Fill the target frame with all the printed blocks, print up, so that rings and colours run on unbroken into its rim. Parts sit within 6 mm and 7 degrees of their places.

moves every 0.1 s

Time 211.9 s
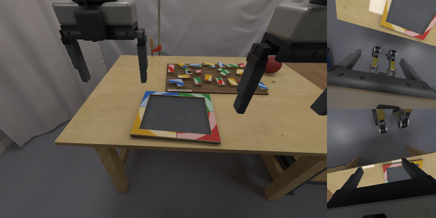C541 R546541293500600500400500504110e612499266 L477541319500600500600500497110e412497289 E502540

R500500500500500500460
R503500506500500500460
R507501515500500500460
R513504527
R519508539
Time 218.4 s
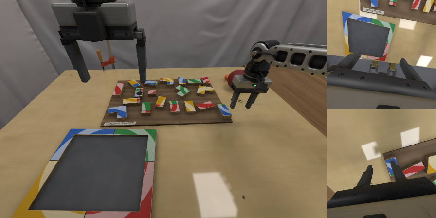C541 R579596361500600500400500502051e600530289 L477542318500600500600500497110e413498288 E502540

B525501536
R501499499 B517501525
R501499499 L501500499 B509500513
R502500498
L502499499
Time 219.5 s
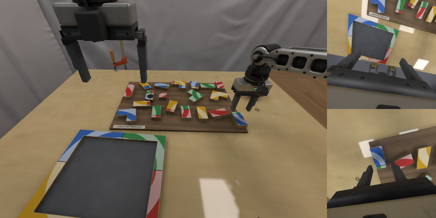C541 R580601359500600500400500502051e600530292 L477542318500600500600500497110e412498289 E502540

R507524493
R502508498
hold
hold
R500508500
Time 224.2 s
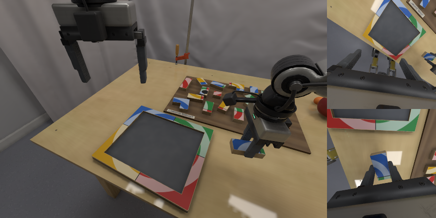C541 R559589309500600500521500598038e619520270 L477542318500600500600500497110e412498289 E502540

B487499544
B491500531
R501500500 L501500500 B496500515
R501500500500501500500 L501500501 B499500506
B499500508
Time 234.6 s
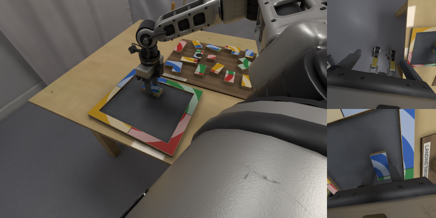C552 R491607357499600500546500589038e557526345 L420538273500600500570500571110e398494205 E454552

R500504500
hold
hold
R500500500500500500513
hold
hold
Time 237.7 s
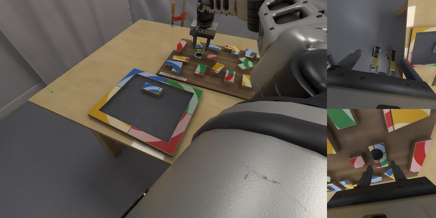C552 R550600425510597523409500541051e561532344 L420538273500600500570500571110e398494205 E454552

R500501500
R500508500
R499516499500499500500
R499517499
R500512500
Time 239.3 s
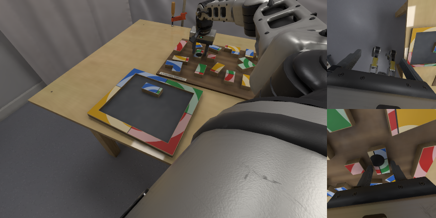C552 R550607425510597523409500540051e560534345 L420538273500600500570500571110e398494205 E454552

R500500500500500500460
R500500500500500500460
R500500500500500500461
hold
R500492500
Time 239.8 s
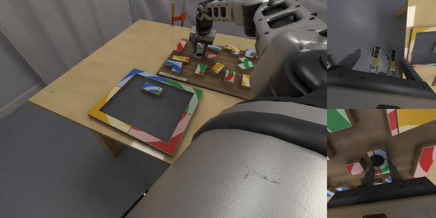C552 R550607425510597523409500540038e560534345 L420538273500600500570500571110e398494205 E454552

R500479499
R497475494501503500500
R491483485501508500500
R483491473500516500500
R476493460499523500500
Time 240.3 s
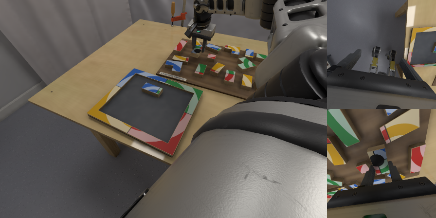C552 R545598417514597522417500555038e568529342 L420538273500600500570500571110e398494205 E454552

R471492452499527500500
R470493449499528500500
R469495448499529501500
R469497448499529501500
R469498448499529500500
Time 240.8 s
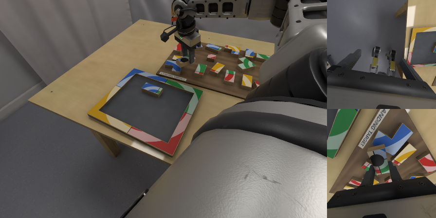C552 R529595390522597512455499589038e573528340 L420538273500600500570500571110e398494205 E454552

R468500448499529500500
R468502448499529500500
R468503448499529500500e486495506
R468504447499529501500e482494507
R467506447499529501500
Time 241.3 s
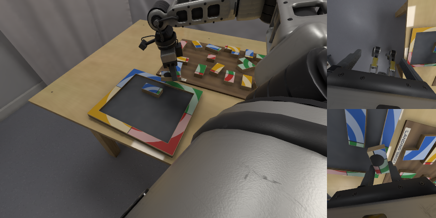C552 R512596362525597500506499600038e567527342 L420538273500600500570500571110e398494205 E454552

R468508449499528501500
R469509451499527500500
R474508459499523500500
R481506470499517500500
R489504483499510501500
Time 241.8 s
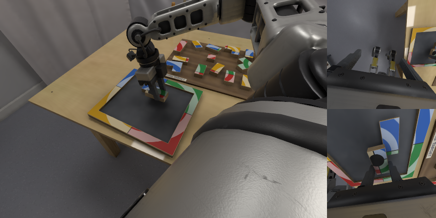C552 R499600342523597489544499590038e556527346 L420538273500600500570500571110e398494205 E454552

R495502493
hold
R500500500500500500500
hold
R500501500
R500503499e498497500
R500505499
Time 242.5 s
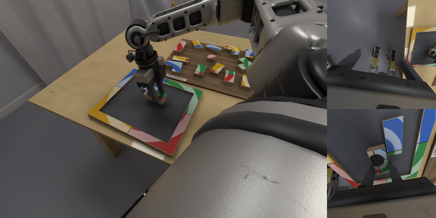C552 R498601341522597489546500589038e555527346 L420538273500600500570500571110e398494205 E454552

R500507500
R500509500
R500510500
R500509501
R501508502
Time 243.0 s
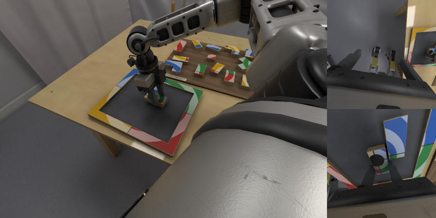C552 R498605341522597489546500589038e554528346 L420538273500600500570500571110e398494205 E454552

R501505502
R500503501
hold
R500501500
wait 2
R500501500500500500540
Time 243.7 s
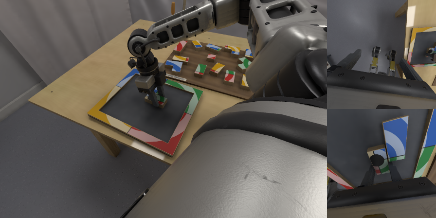C552 R498607341523597489546500589038e554528346 L420538273500600500570500571110e398494205 E454552

R500501500500500500540
R500501500500501500540
R500500500500501500515
hold
hold
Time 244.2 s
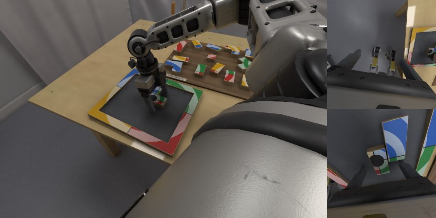C552 R498607341523597488546500589091e554528346 L420538273500600500570500571110e398494205 E454552

R500491500
R500476500
R504472505501502502500
R510483514502508504500
R519494528504515506500
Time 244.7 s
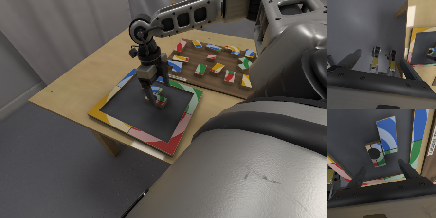C552 R500598344519598489551500586091e560526345 L420538273500600500570500571110e398494205 E454552

R527496541507522509500
R533495549509527511500
R535495552511528511500
R536497553512528509500
R536498553513528507500
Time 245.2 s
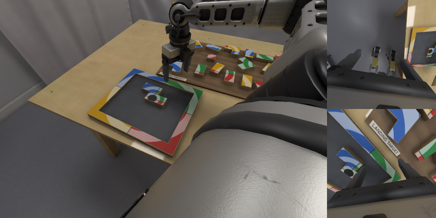C552 R517596369499600502584500554091e581531335 L420538273500600500570500571110e398494205 E454552

R537498553514528506500
R537498553515528505500
R538500553515528503500
R539501553516528502500
R540502553516528500500
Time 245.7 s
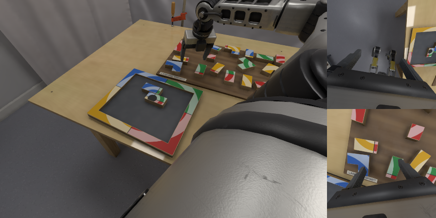C552 R538595397499596529600500505091e588534329 L420538273500600500570500571110e398494205 E454552

R541503553516528498500
R540503553515528497500
R540504552515528496500e476493518 Le500499500
R540505550514528494500
R539503549514526492500
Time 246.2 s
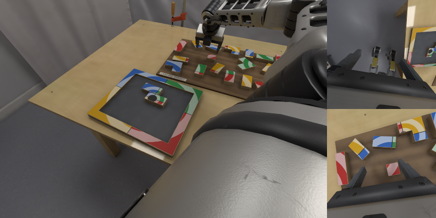C552 R560598425525584548589500454091e578532337 L420538273500600500570500571110e398494205 E454552

R532506539511522493500
R522504528508516494500
R512502517505509496500
hold
R499500502
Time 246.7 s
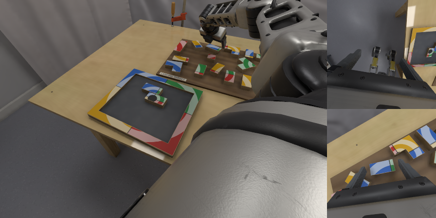C552 R571599438544575549574500433091e563535344 L420538273500600500570500571110e398494205 E454552

R499500500500500500500
hold
hold
hold
R499500500
hold
R499500500
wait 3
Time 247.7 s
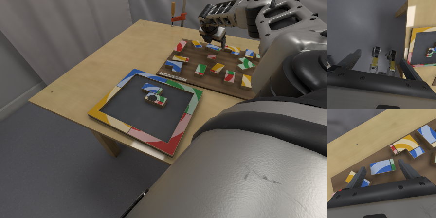C552 R571599438544575549574500433091e562535344 L420538273500600500570500571110e398494205 E454552

R500508500
R501516500500499500500
R501517500
R500513500
R499507500
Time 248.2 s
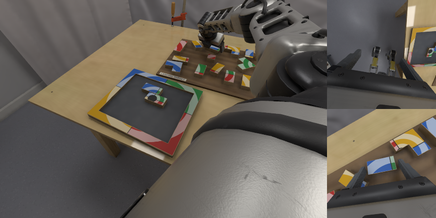C552 R571606438544575549575500434091e561538345 L420538273500600500570500571110e398494205 E454552

hold
hold
R500500500500500500460
R500500500500500500460
R500500500500500500460
R500500500500500500490
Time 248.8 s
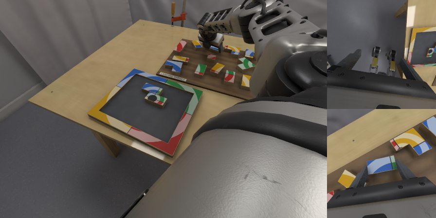C552 R571606438544575549575500434078e560538345 L420538273500600500570500571110e398494205 E454552

R500497500500500500490
R500485500500500500490
R499474499
R492478491
R482488482500498500500
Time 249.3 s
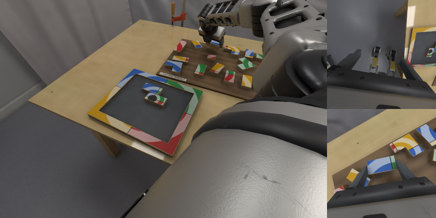C552 R568598435543575550575500434078e565534343 L420538273500600500570500571110e398494205 E454552

R469493471500497499500
R459493462500496500500
R454493457500496500500
R455495456499496500500
R454497456499496500500
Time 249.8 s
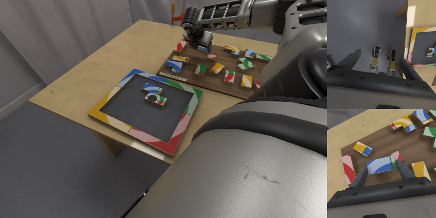C552 R547595414540575553580500440078e575531339 L420538273500600500570500571110e398494205 E454552

R454498456499496500500
R454500456499496500500
R454502456499496500500
R453503456500496500500
R453505456500496500500e474495511
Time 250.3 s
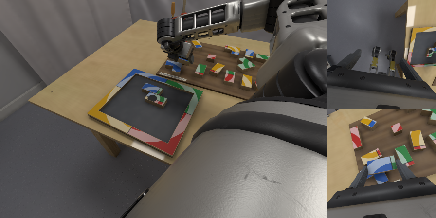C552 R522594391535575556584501446078e570531341 L420538273500600500570500571110e398494205 E454552

R453506456499496500500e466495513
R454507456499496499500e461497513
R456509457499496500500e459500511
R459510461499496500500e458502508
R469508470499497500500e465499505
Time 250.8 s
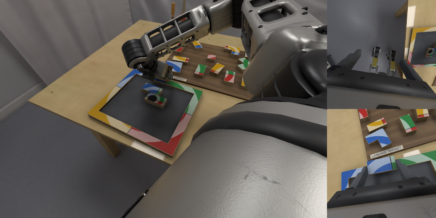C552 R499598369531575558588500453078e550529347 L420538273500600500570500571110e398493205 E454552

R480504480500498500500e475499502
R490502490e487498501
hold
R499500500
hold
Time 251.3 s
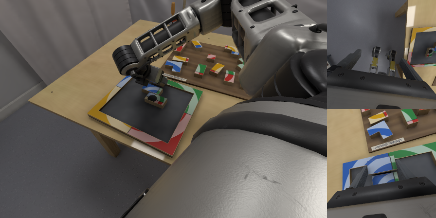C552 R495600366530575559589500454078e543529348 L420538273500600500570500571110e398494205 E454552

R500500500
R500502500
R500505500
R500507500
R500508500
R499506499
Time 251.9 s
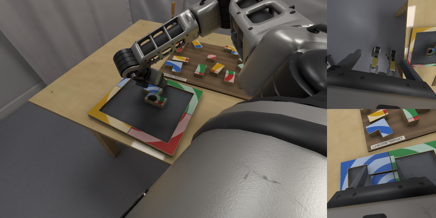C552 R495602366530575559589500454078e542531348 L420538273500600500570500571110e398494205 E454552

R498503497
R499502498
R500502499
R500504500
R500506500
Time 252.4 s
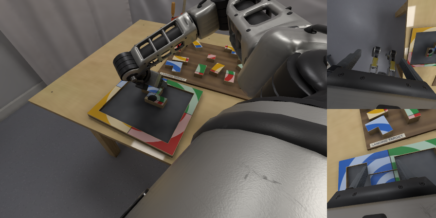C552 R495604365530575559589500454078e541532348 L420538273500600500570500571110e398494205 E454552

R500506500
R500505501499499500500
R500504501
R501503500500500500500
hold
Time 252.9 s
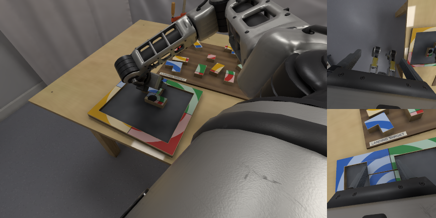C552 R495606365530575559589500454078e541533348 L420538273500600500570500571110e398494205 E454552

hold
R500500500500500500500
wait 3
R500500500500500500513
hold
hold
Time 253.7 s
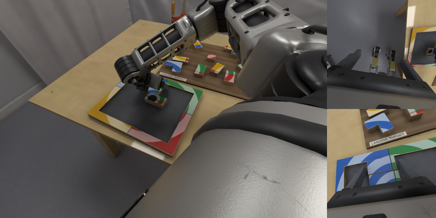C552 R495606365530575559589500454091e541533348 L420538273500600500570500571110e398494205 E454552

R500494500
R501486499499500500500
R501480499
R501480500
R507485506
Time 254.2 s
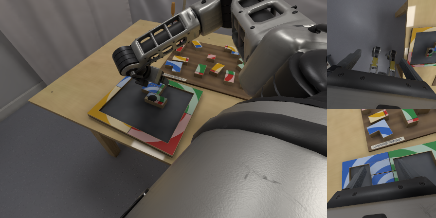C552 R495599365530576558589500455091e544530348 L420538273500600500570500571110e398494205 E454552

R517492512
R531495522
R542495530500499500500
R548495533e554500485
R549496534e550502482
